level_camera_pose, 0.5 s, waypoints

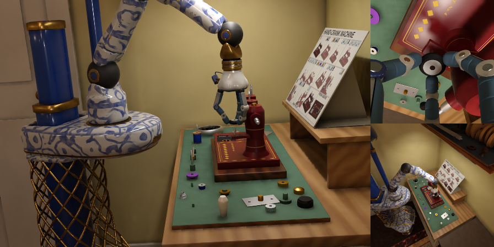R 129 305 1307, 1 100 -1, 100 -1 3, 31, tips 0 -24 146, 21 12 147, -20 11 147. Base. Camera 482, -2 23 97, 100 7 0
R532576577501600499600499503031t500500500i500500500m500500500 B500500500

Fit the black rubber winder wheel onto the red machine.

R532579577501600499600499503016t500506498i493496497m509495496
